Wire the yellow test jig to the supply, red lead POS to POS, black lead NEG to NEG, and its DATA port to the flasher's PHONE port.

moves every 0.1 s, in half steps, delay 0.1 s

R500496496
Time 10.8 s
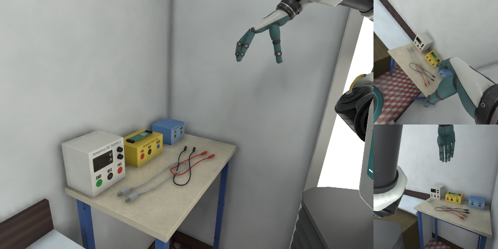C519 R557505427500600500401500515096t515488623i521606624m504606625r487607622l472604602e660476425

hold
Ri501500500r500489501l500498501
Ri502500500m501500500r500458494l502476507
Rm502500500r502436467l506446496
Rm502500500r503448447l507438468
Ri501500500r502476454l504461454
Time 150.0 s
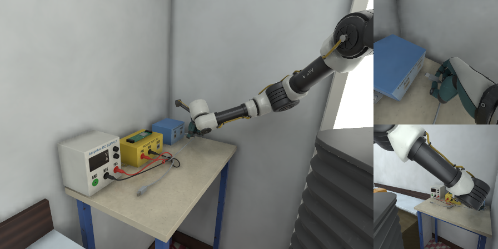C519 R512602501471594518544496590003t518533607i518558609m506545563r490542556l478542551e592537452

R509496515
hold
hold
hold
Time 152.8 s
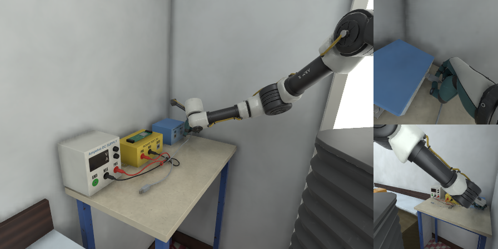C519 R507602507474595517541495591003t518533607i518558609m506545563r490542556l478542551e584540447

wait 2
R496496500
R494496500
R490496503
R490496503
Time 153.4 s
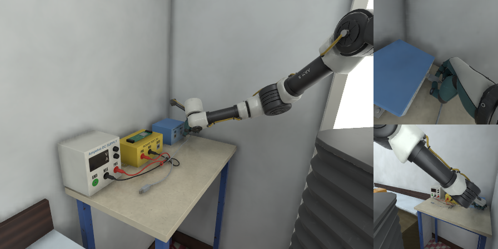C519 R507602508474595517541495591003t518533607i518559609m506545563r490542556l478542551e583541447

hold
hold
R496494498
hold
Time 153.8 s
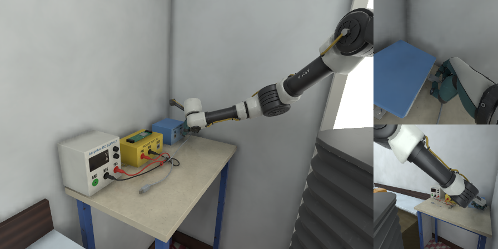C519 R506603508474595517541495591003t517533607i518559609m506545563r490542556l478542551e582541446

hold
R498496498t501509495i502490494
R500496498t499500500i500499500
Rt500498500i500502500
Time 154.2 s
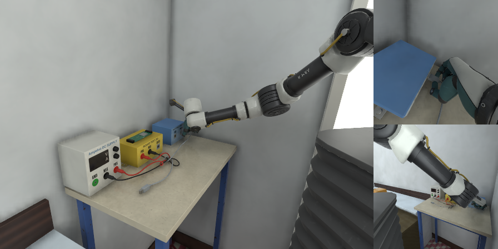C519 R506603508473595517541495591004t517533607i518559609m506545563r490542556l478542551e582541446

R502496498t500495501i500504500
R506496496t500493501i499508499m500499503r500499502l500499501
R511496491t500495500m500500506r501497503l501497503
R515496489t500499499i499503499m500500506r500499506l501498505
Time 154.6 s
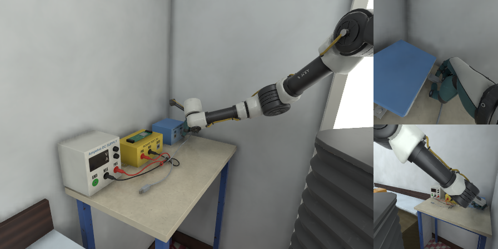C519 R506603507474595517541495591013t517527607i517566608m506544566r490541558l478540552e584541447

R515496489m500500506l501499503
R509496491i500499500m500500505r500500504l500500502
Rt500501500m500499504r500500502l500500502
Rm500500503r500500502
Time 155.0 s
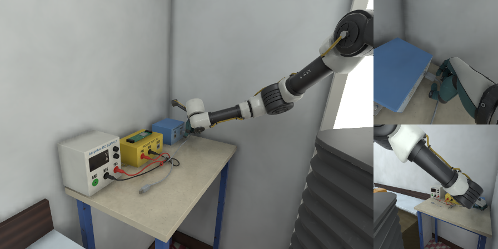C519 R508603506473595517541495591012t517528606i517566608m506543573r490540563l478539556e586540448

Rr500500502
R502496498r500500502l501500502
Rt500505500i500495500r500500502l501500503
R500494500
Ri501495500l500500501
R500494500i501494500
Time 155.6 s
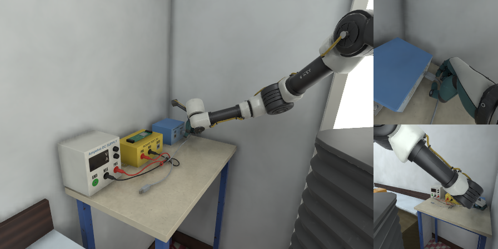C519 R508602506474595517541495591005t517532607i518562608m506544574r490540566l479539560e586540448

Rt500501500
Rt500498499i500499499
Rt501501498i501496497m500500499r500500499l500500499
Rt501506496i501492495m500500497r500500497l501500497
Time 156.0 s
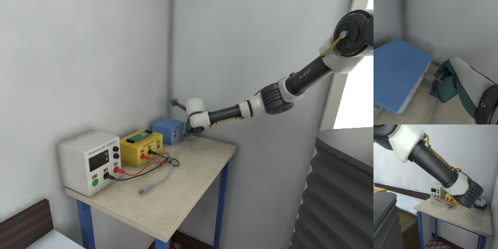C519 R508602506474595517541495591004t517532606i518559608m506544574r490540566l478539559e586540448

Rt501510495i502490494
Rt501505498i501494497m500500497r500500497
Rt501507497i502491496m500500497r500500497l501501497
Rm500500497
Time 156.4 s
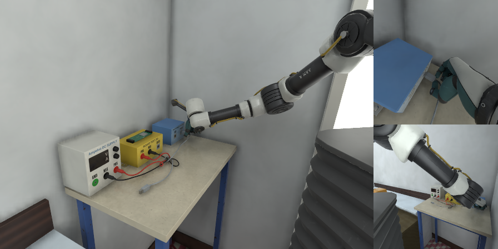C519 R508602506473595517541495591002t518534606i518558607m506544571r490540563l479539557e586540448

Rm500500497r500500497
Rt501509495i502490494m500500497r500500497l500500498
Rt501511494i502488493m500500497l500500498
R498496500t501514492i502486491m500500497r500501497l500500498
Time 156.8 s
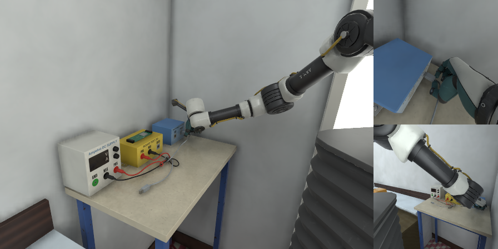C519 R508602506474595517541495591003t518533606i520558608m507544567r490540559l479540554e586540448

R490494501t501516491i501484489m500500497l500501498
R482494503t501518489i500482487m500501498
R478494506t504516491i503484490m500501498r499501499
R475494508t505517489i504482488l500501499
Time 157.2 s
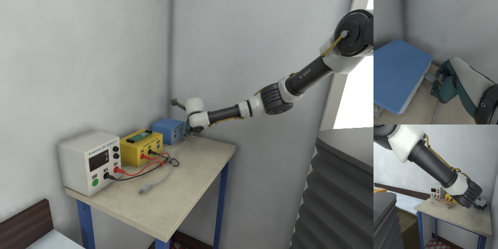C519 R508602507474595517542495591002t515534606i518558608m507544563r490541557l479541551e584540447

Rr500502499
Ri504482488
Rr500502499
hold
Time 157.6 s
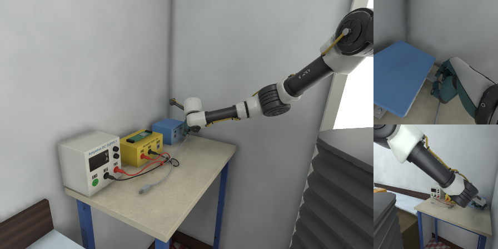C519 R506602508474595517541495591003t515534606i518559609m507545563r490543556l478542551e582541446

hold
R486494501
R484494503
R482492503
R482492505
hold
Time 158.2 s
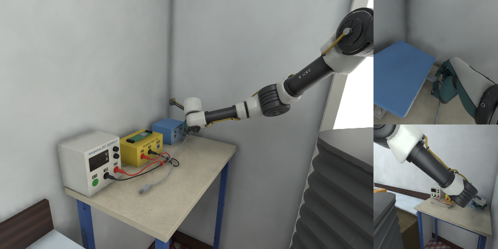C519 R506602508474595517542495591003t515534606i518559609m507545563r490543556l478542551e581541445

hold
R492494503t504513493i503486492
R500494500t501505498i501495498
R502496500t500499500i500501500
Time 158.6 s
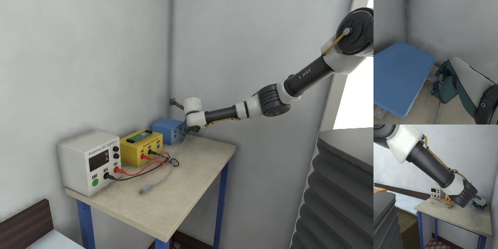C519 R506602508473595517541495591003t514534607i518559609m507545563r490543556l478542551e582541446

R502494498t500496501i500503500
R508484493t500494501i499506500
R517472485t501484500i498518499m500499505r500498504l500498504
R524460470498498498500t501487500i498514499m500499506l500499503
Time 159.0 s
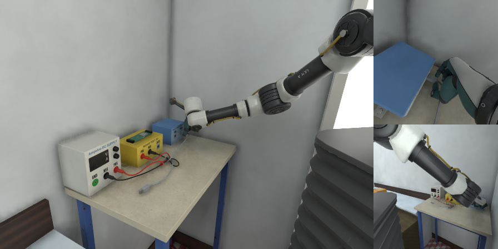C519 R507600507473595517541495591014t514526607i517566609m507545563r490543556l478541551e586538449

R525452454496494498500t502492500i499509499m500500506r500498507l501498506
R513452433494488496500t502499499m500500506l501499503
R502458418490484497500m500500505r500500502l500500502
R493462412488482495500m500499505r500500502l500500502
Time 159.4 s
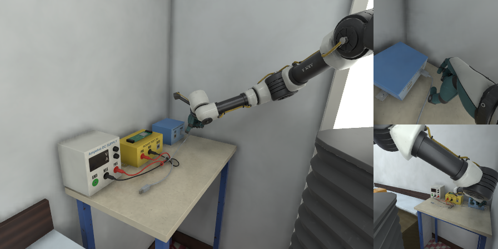C519 R510592496473596512535498594026t516519606i516575608m507544572r490541563l479539556e592526459

R494466416488484495500r500500502l500499502
R495474432492486495500l501499503
R498482452494490496500r500500502
R498488474
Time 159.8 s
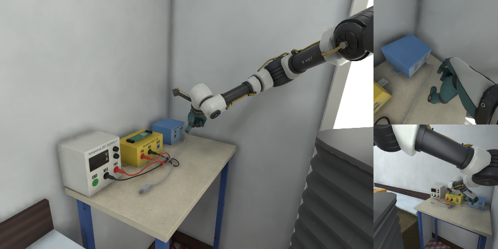C519 R509587482475597505526502596025t516519606i516575608m506543574r490541565l479539559e591515464

Rr500499501
hold
hold
hold
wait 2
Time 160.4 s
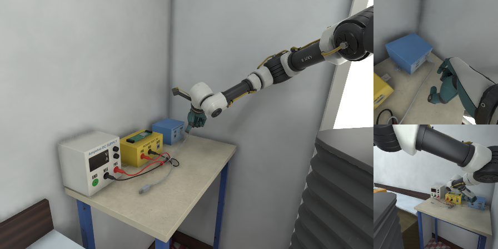C519 R508587481476597503525503597025t516519606i516575608m506543574r490540566l479539559e591514464

R502496500
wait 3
Rt500500502i500501502
Rt501496508i500507510m499501511
Rt502486516i501519517m498510532
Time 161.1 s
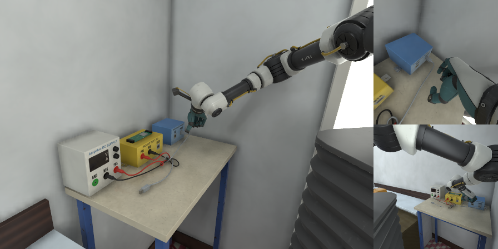C519 R509587481476597503525503597026t516519607i516576609m506543575r490540566l479539559e591513464

Rt499475515i505526513m499538547
Rt499474509i507521506m500560539
Rt500482501m502547519
Rt499492499i504504499m502529502
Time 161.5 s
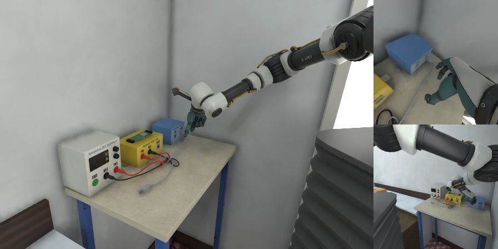C519 R509587481476597503525503597094t517491624i522605625m505595626r490540566l479539559e591513464

Ri502501500m501511499
Rm500507500
hold
hold
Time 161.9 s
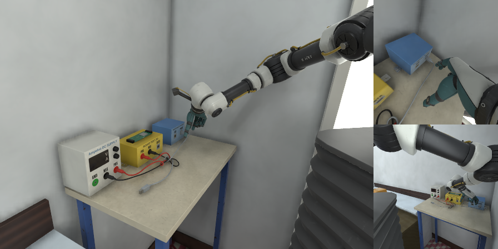C519 R509587481476597503525503597096t515488623i524606624m506606625r490540566l479539559e591513464

hold
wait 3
R495496482500494500500t500506501i500495501m500496500
R485496463500486500500t500517501i500486501m500488500
R475496438500474500500i500486501
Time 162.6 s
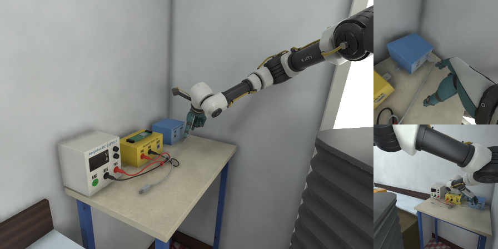C519 R507587479475597502522503598091t516495624i524600626m506602625r490540566l479539559e592517463

R466496420502466498500t499513500i500489500m500488500
R461498409502462498500t499514500i500489500m500488500
R459500403502460498500t500516500i500489500m500488500
R459500407502458498500t500516500i500489500m500488500
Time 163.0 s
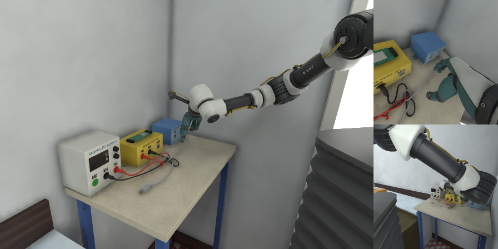C519 R500587462477597497498502600056t515514624i524584626m506586625r490540566l479539559e593537452

R461500411504458498500t500512500i500488500m500488500
R462500415502458500500t500509500i500488500m500488500
R464500414502458500500t500507500i500487500m500488500
R464500416502458498500t500502500i500494500m500489500
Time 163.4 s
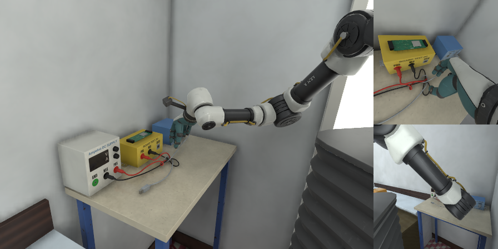C519 R492587444480598492467501594026t515527624i524567626m506570626r490540566l479539559e590551438

R464500416502458498500t500502500i500495500m500494500
R464502416502458498500i499497499m500499499
R464504414502458498500t501512497i499492498m500496498r500501498l500501499
R463508412502458498500t501503499i500497499m500497499r500501500l500501500
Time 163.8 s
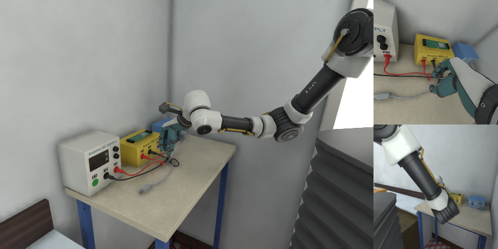C519 R485588430484598489445500583019t515530624i523563625m506566625r490540565l479539559e586559424

R461510411502458498500t501510497i499495499m500493498r500500498l500501498
R461516411502460500500t499495501i500504501m500501501r500500501l500500501
R463518412502464500500t499495502
R471518428502470500500i501504501
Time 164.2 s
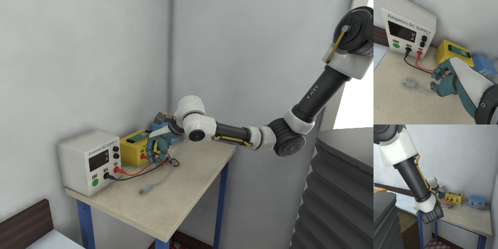C519 R478591413488598487425500566016t515532623i523563625m506563625r490541565l479539559e581564409

R480512449500480500500t500497501
R492508475500490500500
hold
hold
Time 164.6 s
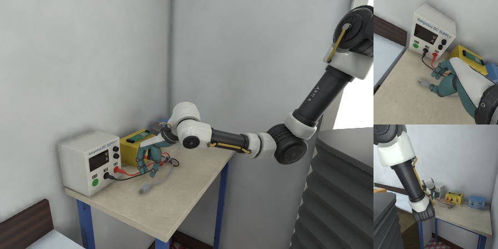C519 R475593406490599486419500558020t515529624i524564625m506564625r490541566l479539560e579565403

hold
hold
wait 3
R497512492
R495526486
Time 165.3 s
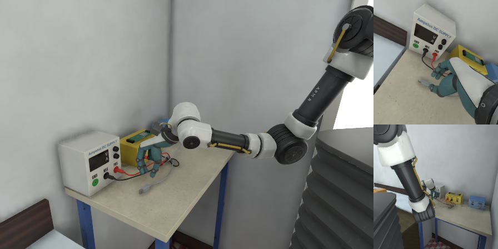C519 R475594406490599486419500559020t515529624i524564625m506564625r490541566l479539560e579565403

R493540482
R493544484
R495542488
R500530494500500500500
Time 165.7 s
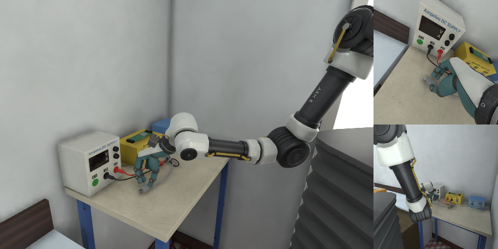C519 R473603403490599486419500559020t515529624i524564625m506564625r490541566l479539560e578565399

R502516498
hold
hold
hold
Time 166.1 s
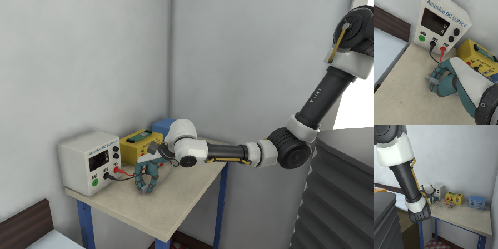C519 R473605403490599486419500559020t515529624i524564625m506564625r490541566l479539560e579565398

Rt500506500i500495500m500495500
R502494498
Ri500495500
Rt500505500i500495500m500495500
Rt500501500i500499500m500499500
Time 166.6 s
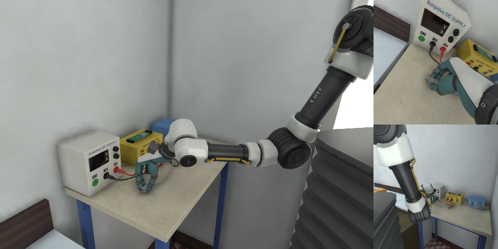C519 R473605403490599486419500559011t515534625i524559626m506560625r490541566l479539560e579565398

Rt501514495i499494497m500494497r500500499l500500499
Rt503527488i497489495m499489494r500500497l501500497
Rt505535483i497484493m499484492
Rt504532484m499484492r500500497
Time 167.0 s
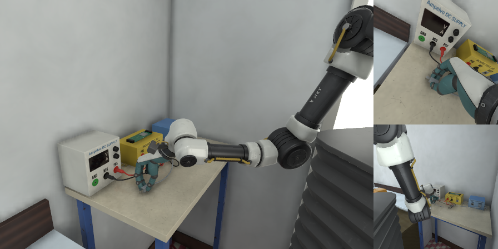C519 R473605403490599486419500559007t515537624i524559625m506559625r490541563l479539557e579565398

Ri497483493r500500497l501500498
Rl500500498
Rm497483491r500500497l500500498
Rr500500497l500500498
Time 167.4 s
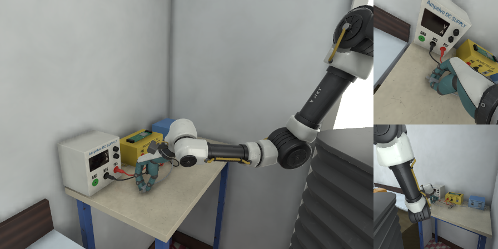C519 R473605403490599486419500559007t515537624i524559625m507559625r490540561l479539555e579565398

R502488500
R502474500t505531485r500501497l500501498
R502462500
R502458498
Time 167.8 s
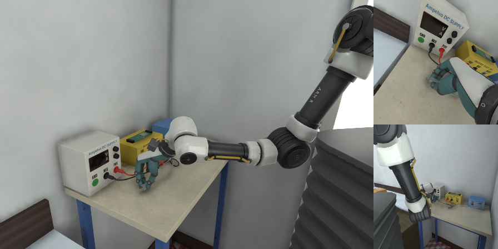C519 R473601403490598486419500559007t515537624i523559625m504559625r490541557l479540553e578565399

R500466498r499501499l500501499
R500480498
hold
Ri497482493r500501499l500501499
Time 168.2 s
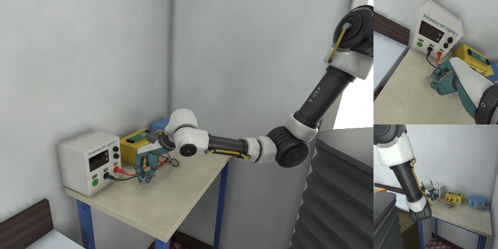C519 R473597403490599486419500559007t515537624i523559625m504559625r490542557l478541552e578565399

hold
Rt501508499i500499499m501501499l501500500
Rt504521492i500507500m500507499r500499501
Ri499507500m501507499
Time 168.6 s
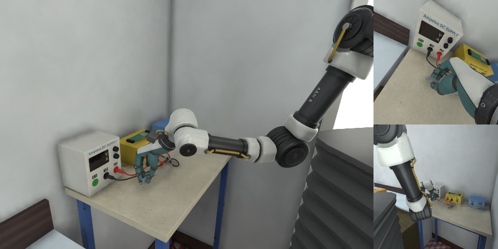C519 R473597403490599486419500559009t515538624i524562626m505562625r490542556l479542551e578565399

Rt504519493i498507500m500507499
Rt503514494i499507499m499507498
Rt503513494i501505499
Rt502512494i503499499m498501499
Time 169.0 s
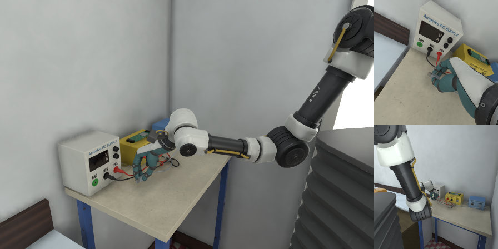C519 R473597403490599486419500559009t518552619i523577626m504575624r490541557l479541552e578565399

hold
hold
hold
hold
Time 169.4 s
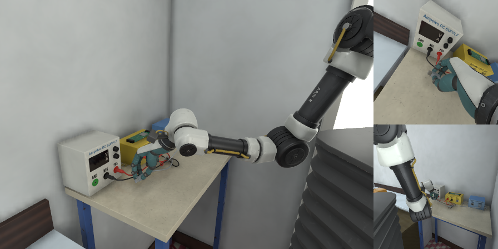C519 R473597403490599486419500559008t518554618i526578626m503577624r490541557l479541552e578565399

Rt502510495i495492501m501493502
Rt502512493i495493501
Rt502513492
Rt502513492i499493499m500495499
Rm500496499
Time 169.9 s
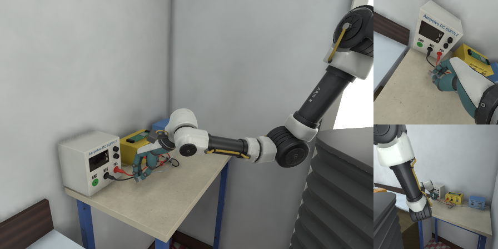C519 R473597403490599486419500559006t519556618i522579627m503575627r490541557l479541552e578565399

hold
Rt501512493
hold
hold
hold
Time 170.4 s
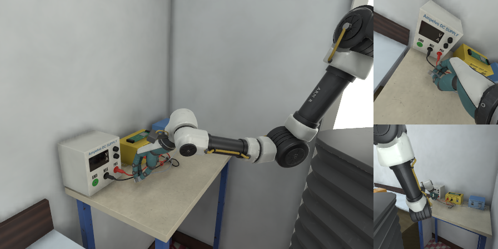C519 R473597403490599486419500559006t519557617i522580627m503576627r490541557l479541552e578565399

R505484510492506499500
R510472521484514497500
R515464535478524496500
R517466541473528494500
R520472547471530494500
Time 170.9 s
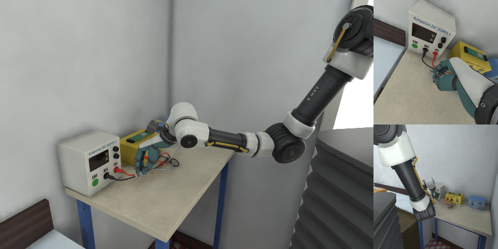C519 R475593407490597476426509567006t519557617i522580627m503576627r490541557l479541552e577563409

R520478549471530494500
R520484551471530494500
R520488551471528494500
R522490553471528494500
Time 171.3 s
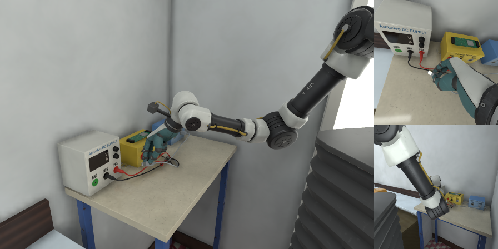C519 R478589417487591460441525577006t519557617i522580627m503576627r490541557l479541552e580556425

R522490553471530494500
R522490553471530494500
R522490553469530494500
R522492553469528494500
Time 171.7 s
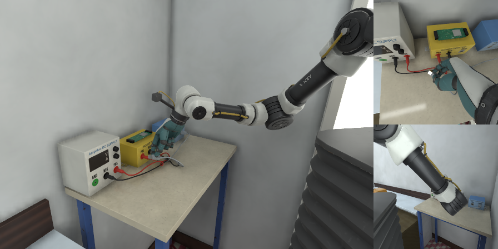C519 R482588426481582446458542580006t519557617i522580627m503576627r490541557l479541552e584545443

R524492554469526492500
R525492560467520490500
R525490566465516491500
R525490568463512489500
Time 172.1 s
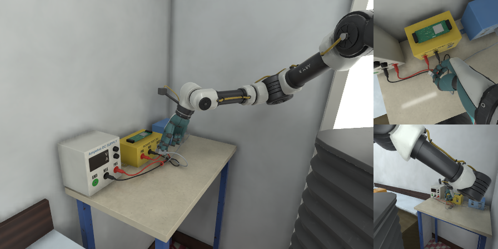C519 R487587437475570433473561574006t519557617i522580627m503576627r490541557l479541552e587522460

R525494568465512489500
R521500561467518488500
R518508551471526488500
R515518537475532490500
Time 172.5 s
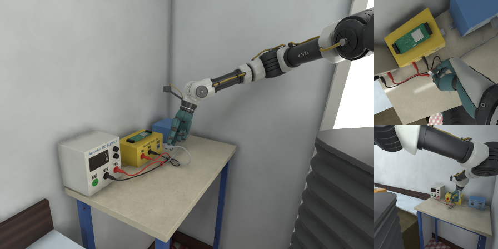C519 R491586449471555422485578561006t519557617i522580627m503576627r490541557l479541552e585508465

R512526529479534492500
R510532525483536493500
R506534522486536495500
R493524519490534497500
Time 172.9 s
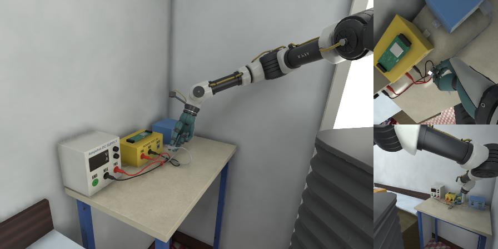C519 R492592456456546423502586551006t519557617i522580627m503576627r490541557l479541552e586513463

R483514515494526498500
R485504509498516498500
R494500502
hold
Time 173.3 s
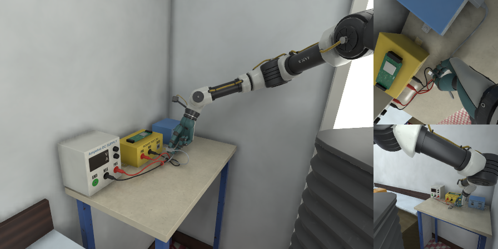C519 R489595459445544429511588546006t519557617i522580627m503576627r490541557l479541552e587519461

hold
hold
hold
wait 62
R492496507500490502500
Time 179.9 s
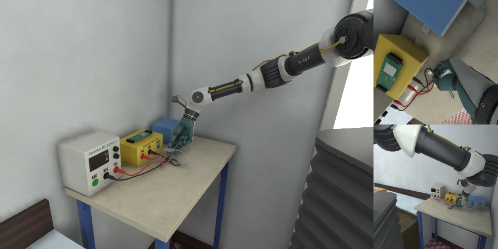C519 R489595459445544429511588546006t519557617i522580627m503576627r490541557l479541552e587519461

R483496513502480502500
R475496518500476500500
R473496516500478498500
R479496510
